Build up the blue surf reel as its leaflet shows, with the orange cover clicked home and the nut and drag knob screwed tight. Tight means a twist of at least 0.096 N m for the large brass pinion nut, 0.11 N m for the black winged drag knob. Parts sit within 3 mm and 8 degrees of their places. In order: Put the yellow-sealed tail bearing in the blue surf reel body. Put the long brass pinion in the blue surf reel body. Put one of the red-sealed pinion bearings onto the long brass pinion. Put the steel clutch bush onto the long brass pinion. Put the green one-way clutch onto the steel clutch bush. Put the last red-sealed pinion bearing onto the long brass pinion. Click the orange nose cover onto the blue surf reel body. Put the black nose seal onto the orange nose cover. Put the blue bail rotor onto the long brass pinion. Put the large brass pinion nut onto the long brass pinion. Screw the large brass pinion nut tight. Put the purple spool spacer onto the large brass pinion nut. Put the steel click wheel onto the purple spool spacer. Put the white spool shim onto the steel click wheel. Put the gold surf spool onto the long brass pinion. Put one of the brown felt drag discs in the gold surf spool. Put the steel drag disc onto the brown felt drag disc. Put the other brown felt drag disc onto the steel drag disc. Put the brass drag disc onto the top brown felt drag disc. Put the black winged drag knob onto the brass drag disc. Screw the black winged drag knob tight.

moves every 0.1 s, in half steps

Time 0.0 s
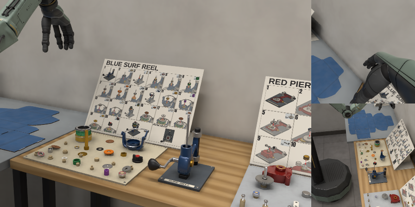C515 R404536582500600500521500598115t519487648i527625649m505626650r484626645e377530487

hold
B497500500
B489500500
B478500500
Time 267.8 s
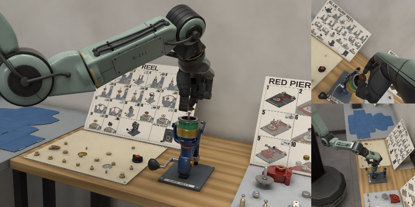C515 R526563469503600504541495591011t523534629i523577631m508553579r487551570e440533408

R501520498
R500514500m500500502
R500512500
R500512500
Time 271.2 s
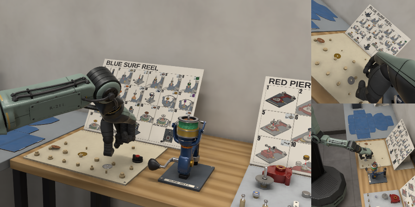C515 R474601481501600504527495596015t522532629i523580631m508552590r487549580e400548397

R474544505
R489526501
hold
hold
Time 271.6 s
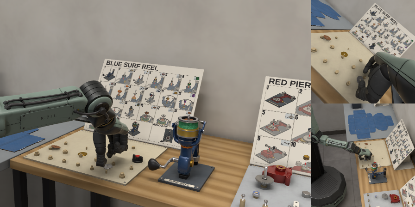C515 R470608481501600505525494597015t522532629i523580631m508552590r487549580e398549396

R500500500
hold
hold
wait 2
R500506500499500502500
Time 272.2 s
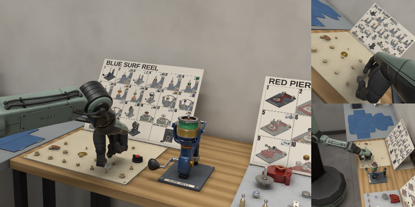C515 R470608481501600506525494597015t522532629i523580631m508552590r487549580e398549396

R500514500
R500518500
R500520500498500499500
R500516500
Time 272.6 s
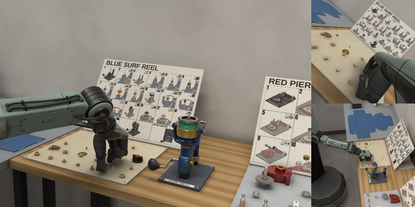C515 R470612481501600504525495597015t522532629i523580631m508552590r487549580e399549397

R500512500
hold
hold
Rt500501501i500498500
Rt500505501i500495500
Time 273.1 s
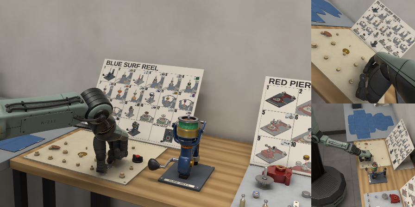C515 R470613481501600505525495597014t522533628i523579631m508552590r487549580e399549397

Ri500495500
R499498502t500504500i500495500
R499494502t500499499i500498499
R500486500t501502498i501496498m500500497r500500498
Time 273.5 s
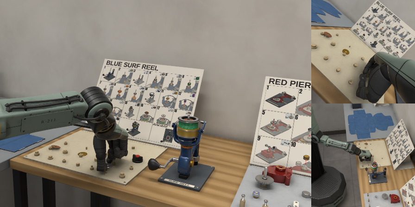C515 R470612482501600504525495597012t522534629i523577631m508552590r487549580e399549397

R500480500t501501498i501497498m500499496r500500496
R500476500t500503499
R498474499m500500496r500500496
R500484500r500501497
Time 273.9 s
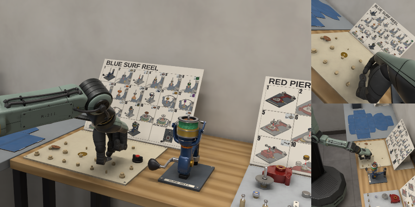C515 R470607482501600505525495597011t522534629i524577631m508552585r487549575e398549396

Rt500502499
R500500500
hold
R501496498
R508486499
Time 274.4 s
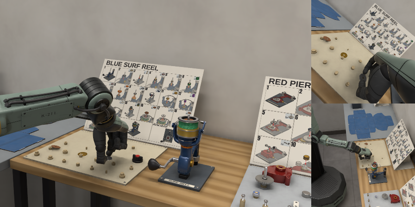C515 R470606481501600504525495597011t522534629i524577631m508552583r487550573e398549396

R518470496500502500500
R533450493500504500500
R544436488499504502500
R554426489499504502500
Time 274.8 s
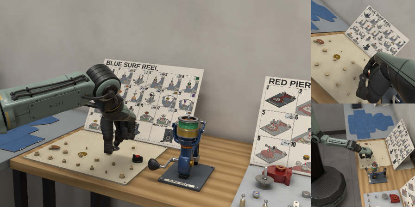C515 R476598480502600505527495596011t522534629i524577631m508552583r487550573e402548398

R561424486500506500500
R564424486499508502500m500500499
R567424485497508500500r500500499
R568424487498508499500m500501498
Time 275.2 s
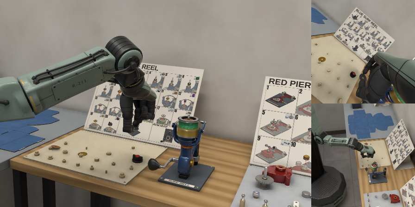C515 R491579477501600504533496594011t522534629i524577631m508552583r487550573e413545403

R567426485500508500500m500500499
R571430484499506502500
R573436483497506500500
R582452482497506500500
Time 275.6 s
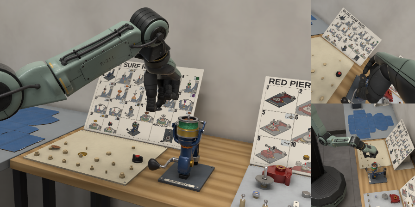C515 R507563474501600503538497593011t522534629i524577631m508552582r487550572e428540407

R586466480500506500500
R576482483500506500500
R562494485
R540498490
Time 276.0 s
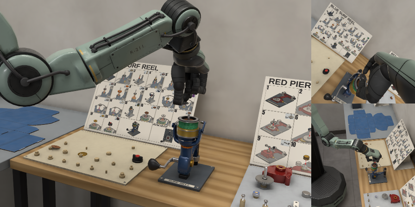C515 R522559470500600503541497591011t522534629i524577631m508552582r487550572e441532409

R519498495t501503499i500496499
R506500499i500497499m500501499r500500499
R500500500500502497500t501502499
Rm500500501r500500501
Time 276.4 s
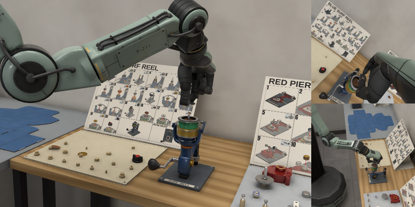C515 R526559469501600503541497591012t523534629i523577631m508553581r487550572e442531409

R500500500t500502499r500500501
hold
hold
hold
R500510500
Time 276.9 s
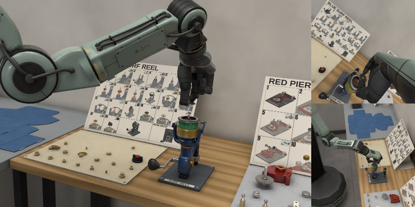C515 R526559469502600503542497591011t523534629i523577631m508553582r487550573e442532409

R500520500
R500524500
R500522500
R500518500
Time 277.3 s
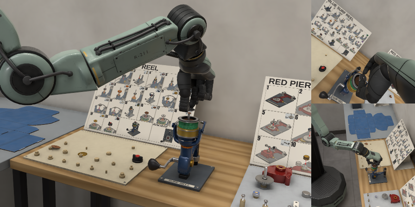C515 R527563469501600503542497591011t523534629i523577631m508553582r487550573e441532409

R500514500
R500512500
R500512500
R500512500
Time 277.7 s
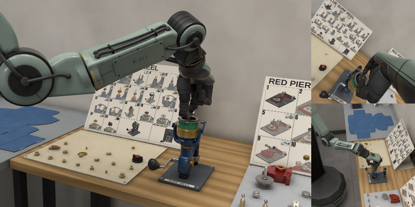C515 R527567469501600503542497591011t523534629i523577631m508553582r487550573e440533408

R500512500
hold
R500502500
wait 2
Rt500501499i500499499
Rt500499500i500499500
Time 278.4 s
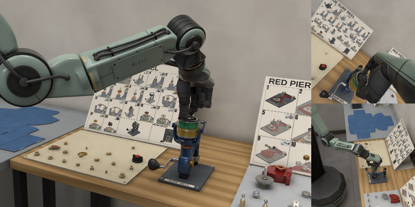C515 R527568469502600503542497591011t523534629i523577631m508553582r487550573e440533408

Ri500501500
hold
Rt500498500i500504500m500500501r500500501
Rt500499500m500500504r500499504
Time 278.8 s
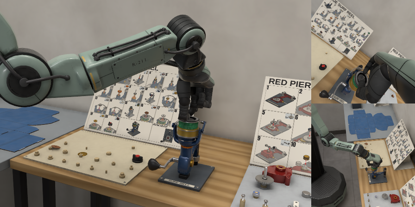C515 R527568469502600503542497591013t523533629i523578631m508553582r487550573e440533408

Rm500500505r500499505
Rm500500505r500499505
R499490502
R496474502m500500502r500500502
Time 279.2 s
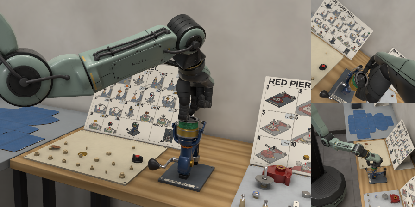C515 R527567469502600503542497591015t523532629i523580631m508552588r487548579e440533408

R478466509500494503500
R447470523499486504500i500500499m500500501
R423486534498480506500
R410510542498476509500
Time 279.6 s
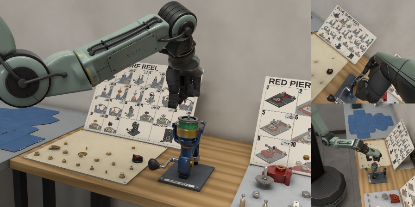C515 R516562474499600502533498594015t523532629i523580630m508552589r487548580e437534410

R406528544498476509500
R410540542498476509500
R411544540500476510500
R412544539500478510500
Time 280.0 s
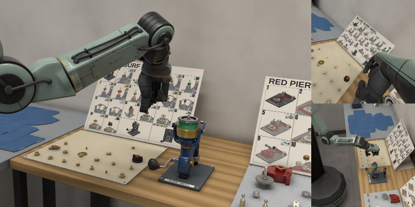C515 R498568482494600500518501598015t523532629i523580630m508552589r487548580e428538412

R412544539500478507500
R411544540500478507500
R411544540498476509500
R411544540498476509500
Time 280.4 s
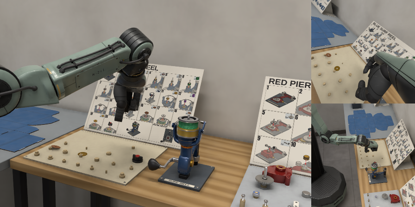C515 R475579491488599497498503600015t523532629i523580630m508552589r487548580e421541413

R411544540501478508500
R410544539501478508500
R412544539500478507500
R412544539500478507500
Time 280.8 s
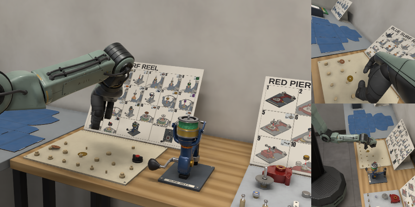C515 R455589500483598493480503598015t523532629i523580630m508552589r487548580e415542415

R411544540500478510500
R411544540501478508500
R414542540500478507500
R418542538500480507500
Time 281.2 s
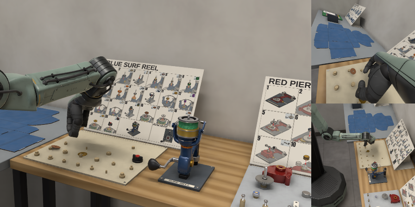C515 R437598507479597489465503594015t523532629i523580630m508552589r487548580e411542420

R437540530501484506500
R461536518502490504500
R481524508
R495508504502498501500
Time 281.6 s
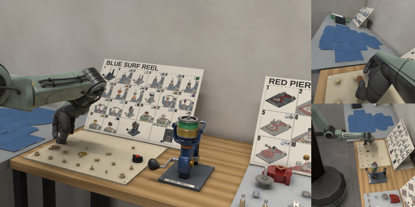C515 R424607513477596486455502589015t523532629i523580630m508552589r487548580e410541424

R500500500
hold
hold
hold
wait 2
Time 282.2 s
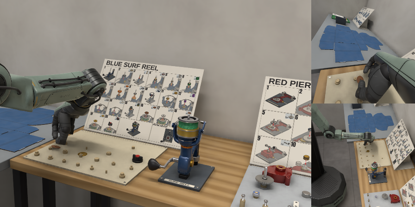C515 R424607513477596487454501589015t523532629i523580630m508552589r487548580e410540424

R497512498500500497500
R494522498
R494522498500500497500
R497516498
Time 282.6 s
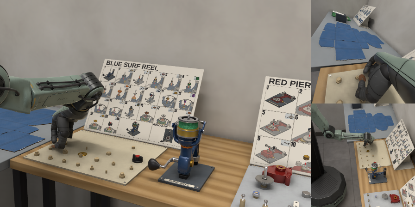C515 R423611512479597486454503589015t523532629i523580630m508552589r487548580e410541424

hold
hold
R500500500t500502500i500499500
Rt499505500i500495501
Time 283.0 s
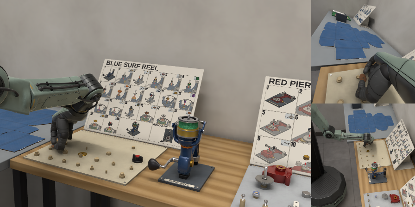C515 R423612512479597486454502589014t523533629i523580630m508552589r487548580e409541423

hold
Rt500503500i501495500
Rt500499499i500498499
Rt501501498i501496497m500500498r500500498
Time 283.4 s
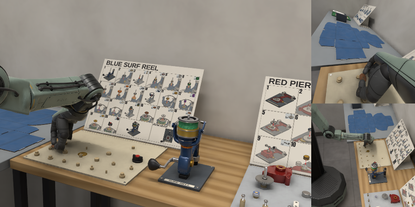C515 R423612512479597486454502589011t522534629i523577631m508552589r487548580e409541423

Rt501502498m500500496r500500496
R500496500t501504498i501496498
R502492501m500500496r500500496
R500486500i500496499m500500496r500500497
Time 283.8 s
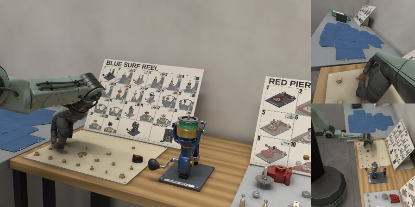C515 R423611512479597486454502589011t523534629i524577630m508553585r487549575e409541423

R498480499m500500496r500500497
R498476499m500500496r500501497
R500476500
R500484500m500500497r500501497
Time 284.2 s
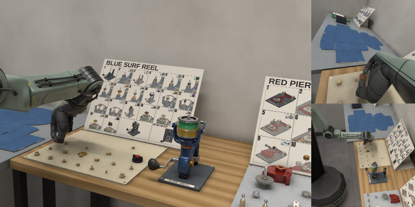C515 R423606512479597487454502589011t523535628i523577631m508553580r487549571e409541422

hold
hold
R512488494500504500500
R526476489501506498500
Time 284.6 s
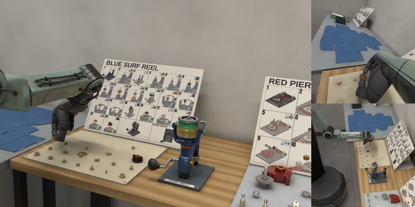C515 R425604511479597487456502590011t523535628i523577631m508553578r487550570e409542422

R543462480501510496500
R558452474501514496500
R570448468501518496500
R577450466499520494500
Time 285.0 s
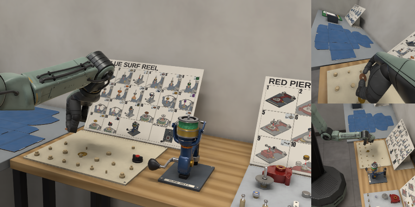C515 R439593506481598491467503594011t523535628i523577631m508553578r487550569e410543417

R580454465500520493500
R584456463500520493500
R585460462500522493500
R585460464500522493500
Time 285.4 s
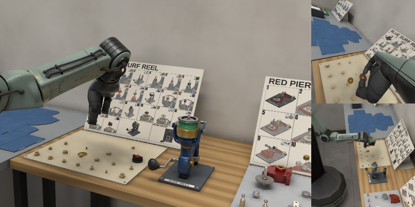C515 R458583498485599495484502599011t523535628i523577631m508553578r487550569e414543414

R584460463500520493500
R584460463500520493500t499503499i501495498m500501499r500501500
R584460463500522493500
R585460464499522492500
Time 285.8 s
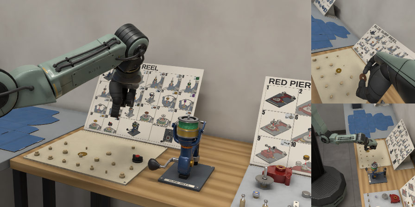C515 R474576491489599498498502600011t522535629i523577631m508553578r487550569e420541412

R585460464499522492500
R584462463500520493500
R584460463500520493500
R584460463500522493500
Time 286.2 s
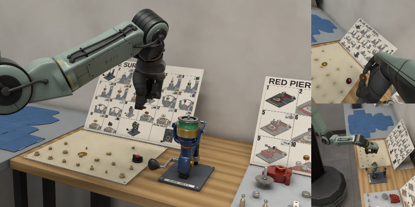C515 R496566482494600500517501599012t522534629i524577631m508554578r487551569e428539412

R585462462502522491500
R585468462502522491500
R585478462500522493500
R586486463500522493500
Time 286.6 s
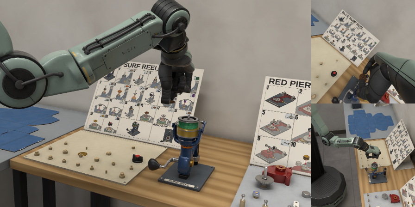C515 R513560475499600502531498595012t522534629i524577631m508554578r487551569e436535410

R572494469500518493500
R553498477500512493500
R530500487501508496500
R515500494500504497500
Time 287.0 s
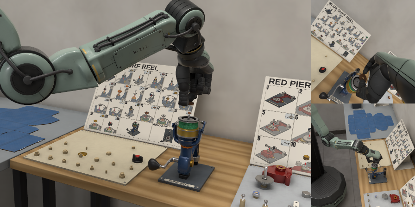C515 R526559469503600503541496591012t522534629i524577631m508554578r487551569e441532409

hold
R500500500
hold
hold
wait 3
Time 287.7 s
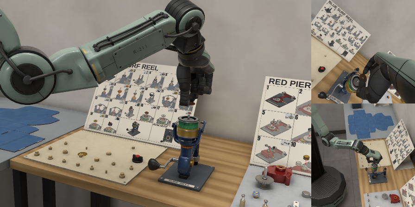C515 R526559469504600502541496591012t522534629i524577631m508554578r487551569e441532409

R500510500
R502520501
R500524500
R500522500
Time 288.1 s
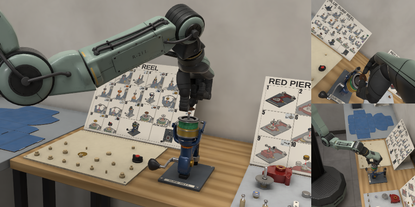C515 R526563469503600502541497591012t522534629i524577631m508554578r487551569e440533409

R500518500
R500514500
R500512500
R500512500
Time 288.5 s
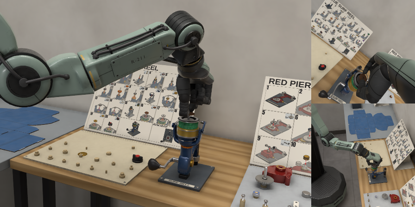C515 R527566469504600502541497591012t522534629i524577631m508554578r487551569e439533408

R500512500
R500512500
R500508500
hold
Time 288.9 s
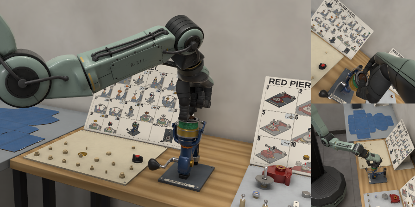C515 R527568469504600502541497591011t522535629i524576631m508554578r487551569e439534408

hold
Ri500497499
Rt500501500i500499500
Rt500499500i500501500
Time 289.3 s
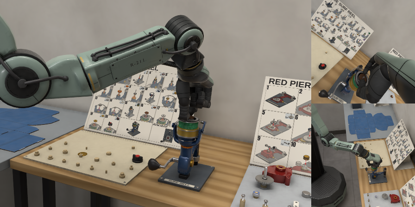C515 R527568469504600502541496591011t522535629i523576631m508554578r487551569e439534408

hold
Rt500498500i500501500
Rt500498500i500503500m500499502r500499502
Rt500499500m500499506r500498506
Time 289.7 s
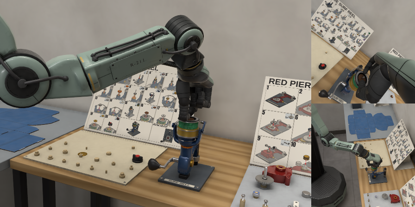C515 R527568469504600502541496591013t522533629i523577631m508553578r487550570e439534408

Rm500500507r500499507
R499496502m500500507r500499507
R496482502500502500500m500500506
R489468504r500499503
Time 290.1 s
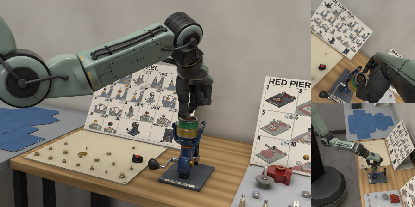C515 R526566470504600502542496591014t522533629i524580631m508552588r487548578e439534408

R461466515500508500500m500500503
R430476529500514500500r500500501
R414502537500516500500
R408528541502518501500
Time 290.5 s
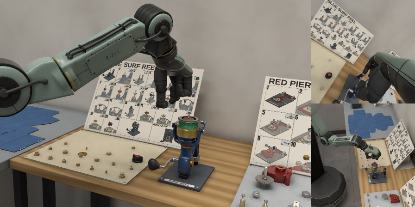C515 R510563476504600502551496586014t522533629i524580631m508552589r487548580e429539409

R410548539502518501500
R414556537502516501500
R415558536502516501500
R414558537500516500500
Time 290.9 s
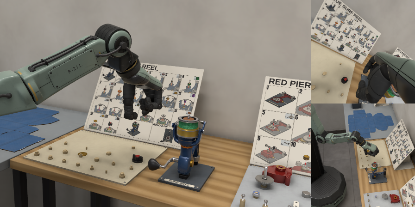C515 R493574483504600503561496579014t522533629i524580631m508552589r487548580e411545406

R414558537500516500500
R415556536503516500500
R415558536503516500500
R415558536502516501500
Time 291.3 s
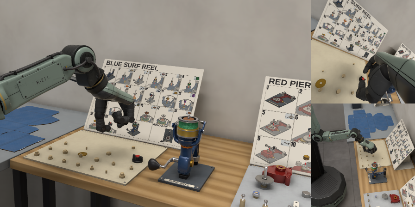C515 R471589492504600503572495569014t522533629i524580631m508552589r487548580e398548401

R416558537502518501500
R416558537502518501500
R419556534502514501500
R427554530502512501500
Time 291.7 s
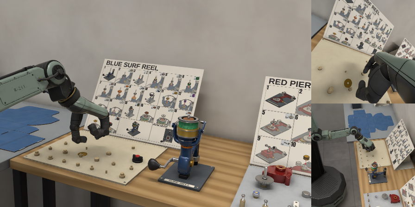C515 R455600499505600503580495560014t522533629i524580631m508552589r487548580e393549399

R449546521502510501500
R472536514502506501500
R490520507
hold
